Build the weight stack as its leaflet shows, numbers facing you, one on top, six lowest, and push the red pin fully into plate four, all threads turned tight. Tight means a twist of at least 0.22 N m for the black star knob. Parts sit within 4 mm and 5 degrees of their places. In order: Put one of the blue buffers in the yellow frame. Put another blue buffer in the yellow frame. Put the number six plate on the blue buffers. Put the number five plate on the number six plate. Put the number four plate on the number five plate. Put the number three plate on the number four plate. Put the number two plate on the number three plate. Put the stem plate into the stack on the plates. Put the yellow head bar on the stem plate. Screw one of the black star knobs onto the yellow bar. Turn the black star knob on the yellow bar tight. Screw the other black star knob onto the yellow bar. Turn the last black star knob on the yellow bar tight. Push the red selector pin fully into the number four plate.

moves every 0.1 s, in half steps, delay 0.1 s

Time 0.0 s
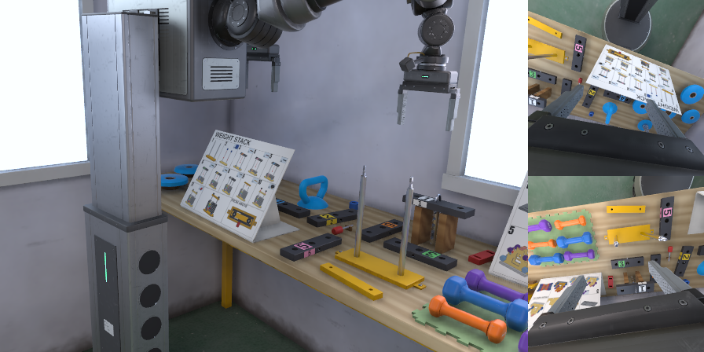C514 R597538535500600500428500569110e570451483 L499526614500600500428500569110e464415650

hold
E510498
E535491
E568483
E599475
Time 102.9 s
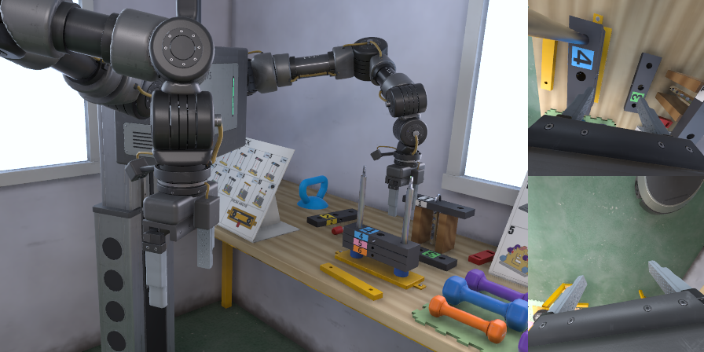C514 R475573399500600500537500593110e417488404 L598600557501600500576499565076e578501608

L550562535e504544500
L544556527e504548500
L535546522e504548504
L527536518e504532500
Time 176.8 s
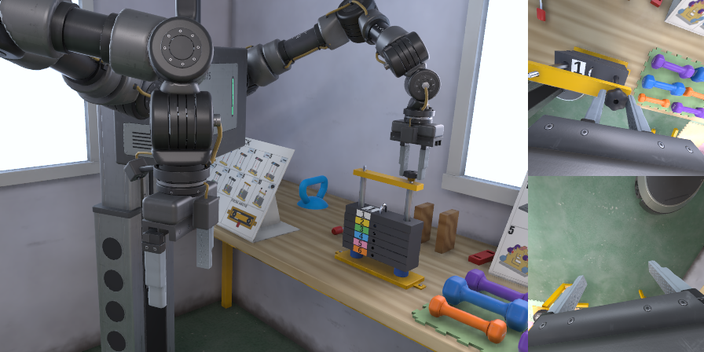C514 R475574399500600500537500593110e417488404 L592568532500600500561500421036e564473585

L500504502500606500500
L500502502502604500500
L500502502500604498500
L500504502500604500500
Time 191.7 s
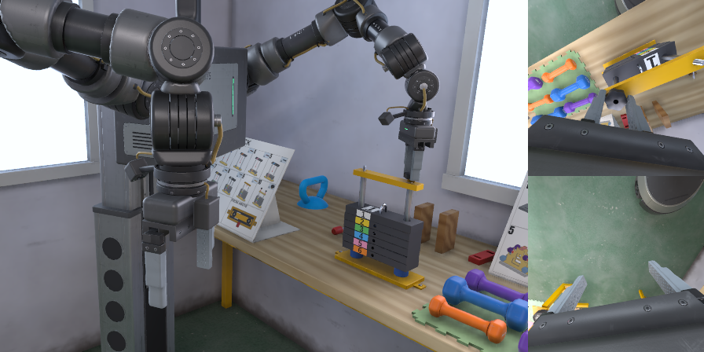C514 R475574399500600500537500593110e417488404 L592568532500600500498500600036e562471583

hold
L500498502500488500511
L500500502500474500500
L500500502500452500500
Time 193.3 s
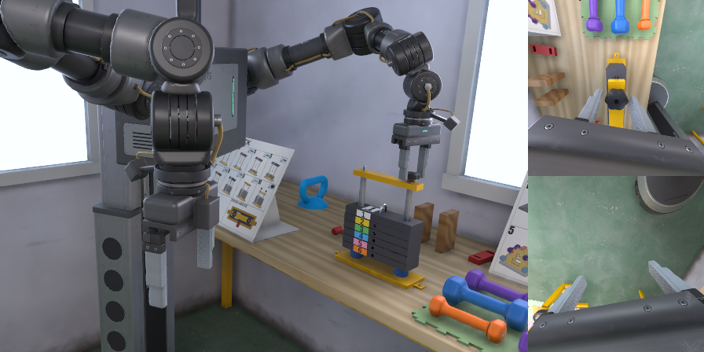C514 R475573399500600500537500593110e417488404 L592568532500600500417500445047e569482588

L498500500500386500500e500502500
L500500502500384500500e498496498
L500498500500384500500e498496498
L500500500500386500500e498496500
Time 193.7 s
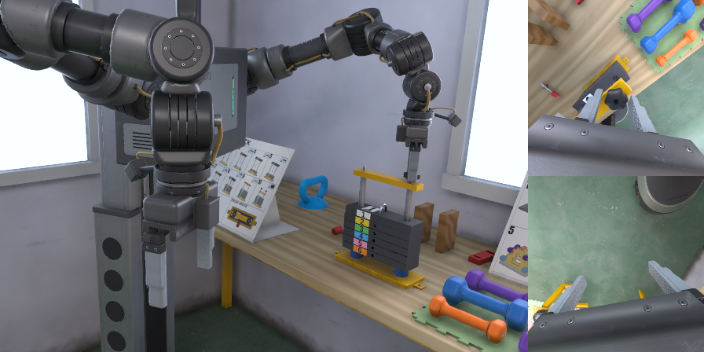C514 R475574399500600500537500593110e417488404 L592568532500600500484500401047e569482588

L500500500500386500500e500500500
L500500500500386500500e498498500
L500500500500386500500
L500500502500386500500e500500502
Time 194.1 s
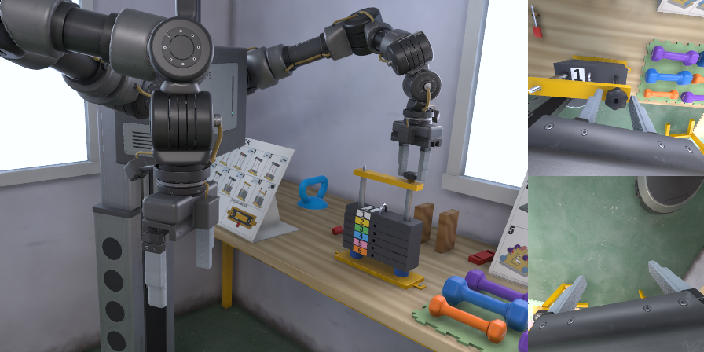C514 R475574399500600500537500593110e417488404 L592568532500600500562500422047e569482587

L500500502498386500500e500496502
L500498500498386500500e500496500
L498500500500386500500e500500498
L500500500500386500500e500500498
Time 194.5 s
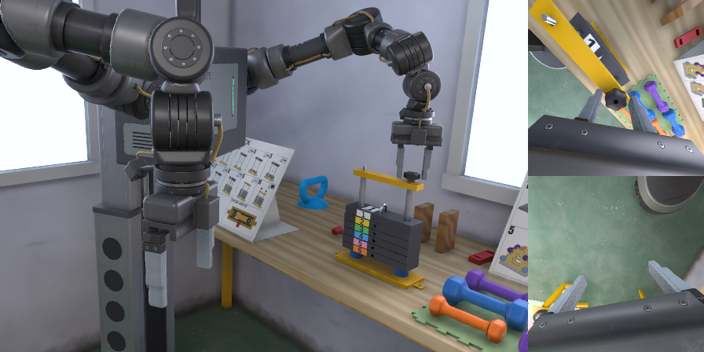C514 R475573399500600500537500593110e417488404 L592568532500600500600500492047e569482588

L500500500500388500500e498498500
L500500502500398500500
L500500502500418500483e502506502
L500500502500462500500
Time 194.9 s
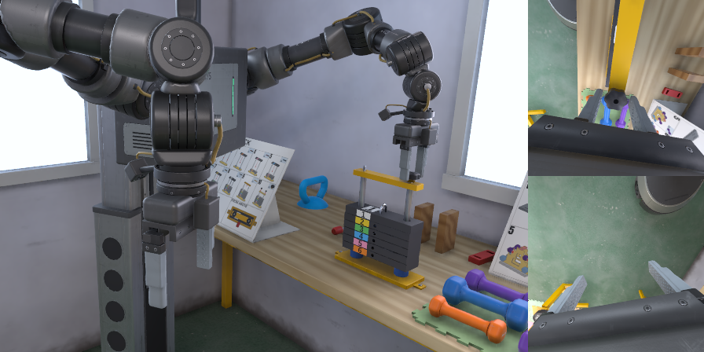C514 R475574399500600500537500593110e417488404 L592568532501600500576500565047e569483588

L500498500500508500500
L500500500500546500500
L500500500500570500500
L500500500500592500492
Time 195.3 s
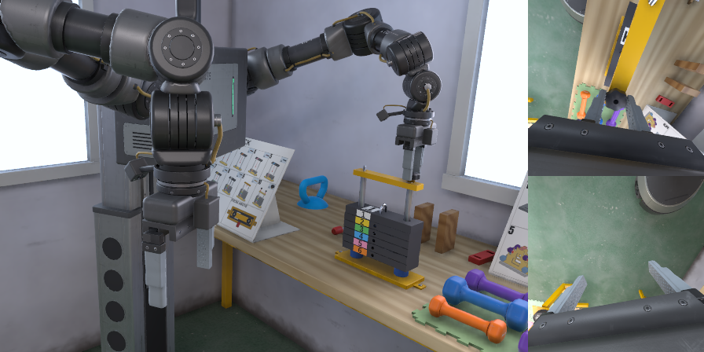C514 R475573399500600500537500593110e417488404 L592568532500600500574500568036e569482588

L500500500500606500500e488474495
L500500500500616500500
L500498500500616500500
L500498500500616500500
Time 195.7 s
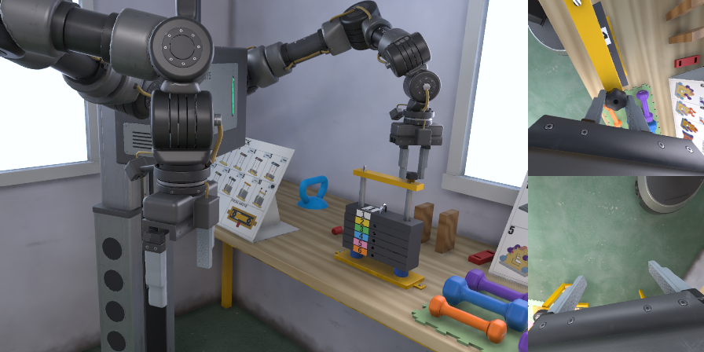C514 R475573399500600500537500593110e417488404 L592568532500600500600500502035e567478586

L500498500500614500500e494490496
L498498500502614500500e500502498
L498498500502614500500e502504502
L498498500500616500500
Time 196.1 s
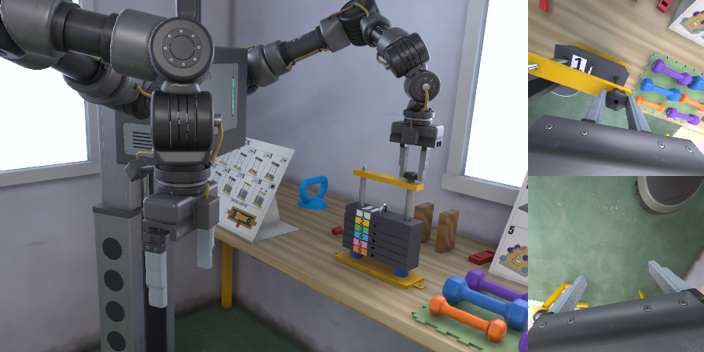C514 R475574399500600500537500593110e417488404 L592568532500600500568500427035e566476586

L498498500500614500500e498498498
L498498500502614500500e500502500
L498498502502614500500e500502500
L498498502500616500500e500498500
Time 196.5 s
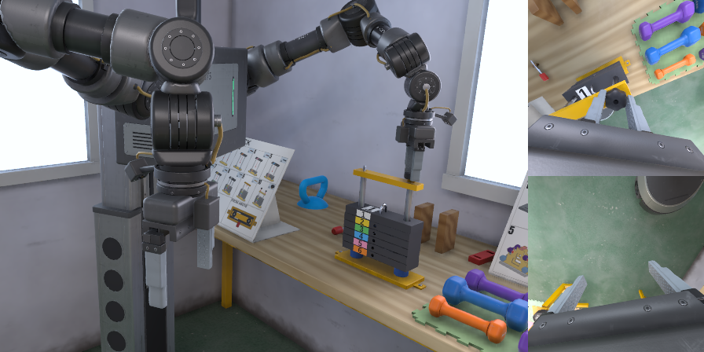C514 R475574399500600500537500593110e417488404 L592568532500600500492500400035e566476586

L498498502502614500500e500500500
L498498502502616498500
L498498502500616498500e498498498
L498498502500614498500e502504500
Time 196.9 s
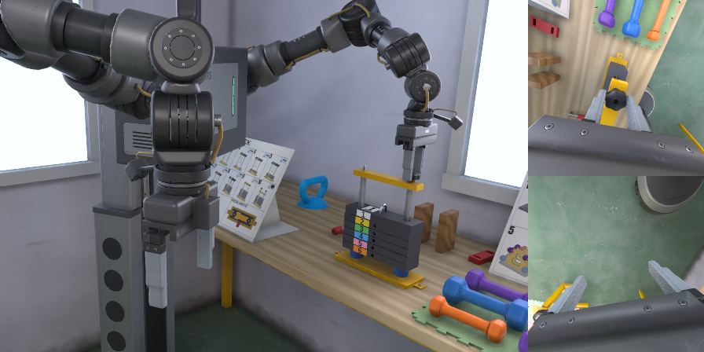C514 R475573399500600500537500593110e417488404 L592568532500600500420500439035e565476586

L498498502500614498500
L500498502500614498500e500498498
L500498502500616498500e500500500
L500498502500614498500e500500500
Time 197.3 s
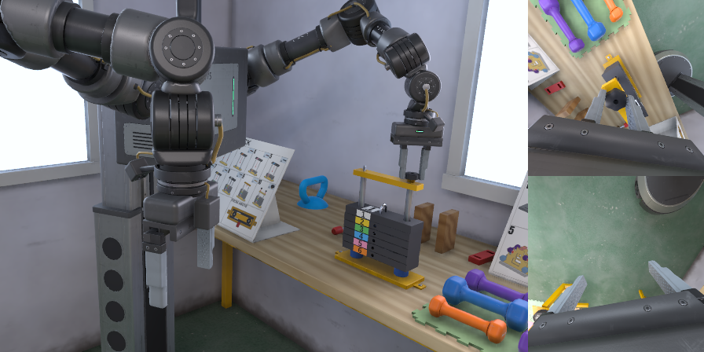C514 R475573399500600500537500593110e417488404 L592569532500600500402500518035e565476585

L500498502500614498500e500500502
L500498502500616498500
L500498502500614498500
L500498502500600498500
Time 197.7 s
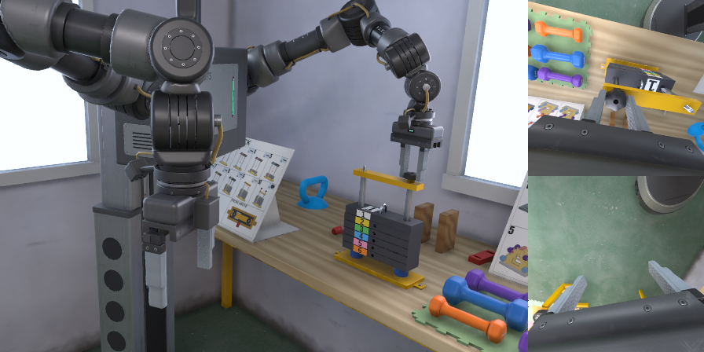C514 R475574399500600500537500593110e417488404 L592569532500600500447500585035e565475585

L500498502500584498500
L500496502500550498500
L500496502500520498500
hold
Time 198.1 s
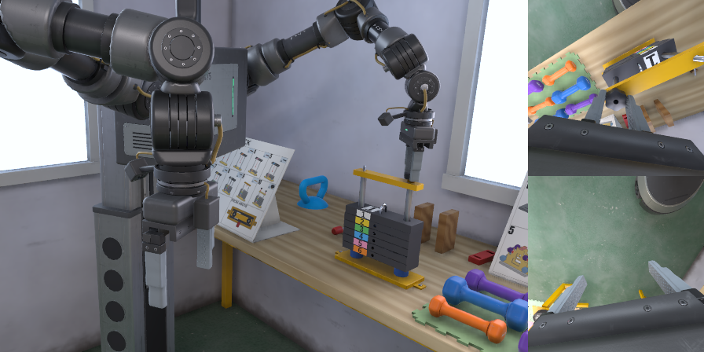C514 R475574399500600500537500593110e417488404 L592569532500600500502500600035e562472584

hold
L500498502500488500512
L500498502500474498500
L500498502500454498500
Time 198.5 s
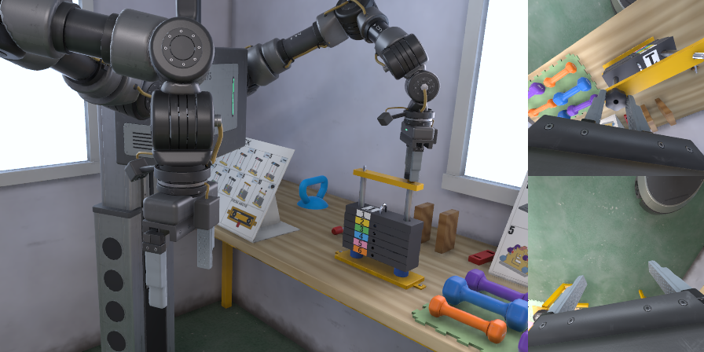C514 R475574399500600500537500593110e417488404 L592569532500600500501500600035e563472584

L500500500500436500500
L500502500500416500500
L500502500498402500500
L500500500498398500500
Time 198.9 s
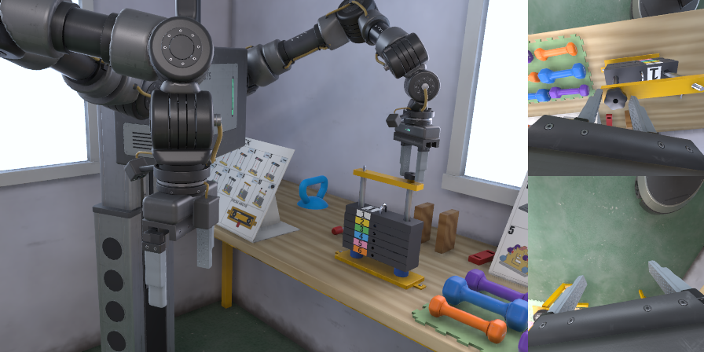C514 R475573399500600500537500593110e417488404 L592568532500600500458500591047e564475585

L498500500500394500500
L500498500500394500500
L500500500500394500500
L500500500500396500500
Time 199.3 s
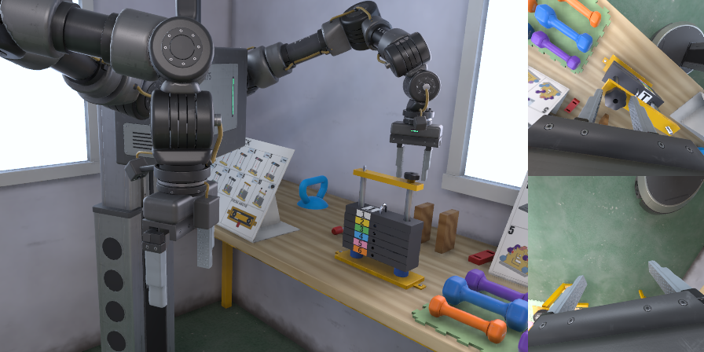C514 R475573399500600500537500593110e417488404 L592568532500600500407500537047e567479587

L500502500500396500500e506512504
L500500502500394500500
L498500500500396500500e500500502
L498500500500396500500
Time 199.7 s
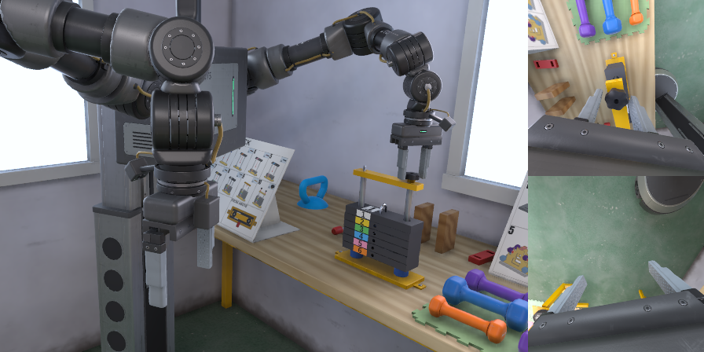C514 R475573399500600500537500593110e417488404 L592568532500600500407500462047e569483587

L500498500500394500500e498496500
L500500502500394500500
L500498500500396498500e498496500
L500500500500396500500e498496500
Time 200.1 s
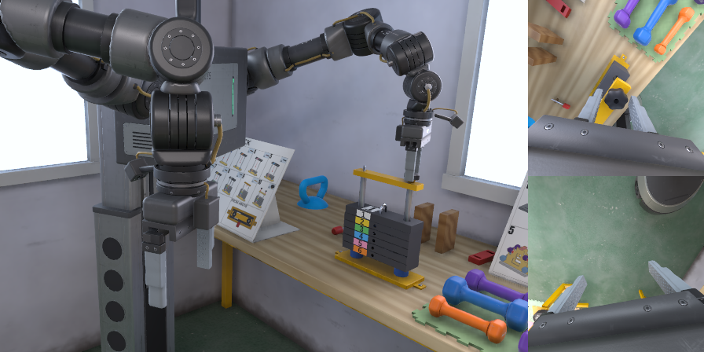C514 R475574399500600500537500593110e417488404 L592568532500600500459500409047e569483588

L500500500498394500500e496490500
L500500500500396500500
L500500502500396500500e500500500
L500500500500408500500
